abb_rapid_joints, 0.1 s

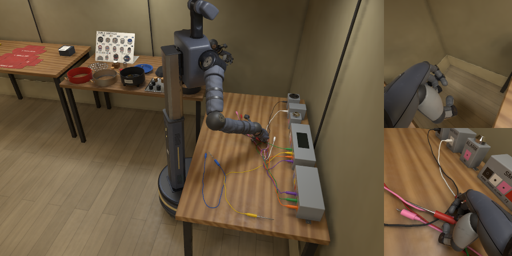R joints -40 56 3 108 79 -27 -11, 324 -351 850, -6 34 -94, 99 17 -1, 12, tips 18 28 107, 17 66 108, 6 43 74, -10 40 66, -22 39 60. L joints -11 35 17 128 35 -78 42, 441 350 1024, 14 -31 -94, -91 -42 0, 12, tips 17 -27 107, 17 -66 108, 6 -44 74, -10 -40 66, -21 -39 60. Torso joints 831. Base. Camera -518 -1590 2032, 25 76 -60, 95 -32 -1
T_ROB_R: MoveAbsJ [-39.9,56.4,3.3,107.6,78.6,-27.3,-10.8], vmax, fine, tool0;
T_ROB_R: g_MoveTo 11.6;
T_ROB_R: Set_thumb [17.7,28.2,106.5];
T_ROB_R: Set_index [17.2,66.4,108.1];
T_ROB_R: Set_middle [6.0,43.2,73.8];
T_ROB_R: Set_ring [-9.9,40.4,66.2];
T_ROB_R: Set_little [-21.5,39.0,59.7];
T_ROB_L: MoveAbsJ [-11.3,35.2,17.0,128.5,35.0,-78.3,42.0], vmax, fine, tool0;
T_ROB_L: g_MoveTo 12.4;
T_ROB_L: Set_thumb [17.0,-27.4,106.6];
T_ROB_L: Set_index [17.3,-66.2,107.6];
T_ROB_L: Set_middle [6.1,-43.6,73.8];
T_ROB_L: Set_ring [-9.6,-40.2,65.8];
T_ROB_L: Set_little [-21.1,-38.7,59.7];
Set_torso [831.0];
Set_base [0.0,0.0,0.0];

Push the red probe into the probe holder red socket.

T_ROB_R: MoveAbsJ [-39.9,56.4,3.3,107.5,78.7,-27.3,-10.9], vmax, fine, tool0;
T_ROB_R: g_MoveTo 11.9;
T_ROB_R: Set_thumb [16.7,28.1,106.4];
T_ROB_R: Set_index [17.0,66.2,108.1];
T_ROB_R: Set_middle [5.8,43.4,74.0];
T_ROB_R: Set_ring [-9.9,40.6,66.2];
T_ROB_R: Set_little [-21.0,39.1,59.1];
T_ROB_L: Set_index [17.3,-65.8,107.6];
T_ROB_L: Set_middle [6.5,-43.9,74.0];
T_ROB_L: Set_ring [-9.7,-40.2,65.8];
T_ROB_L: Set_little [-20.9,-38.7,59.7];
Set_base [0.1,0.0,0.0];
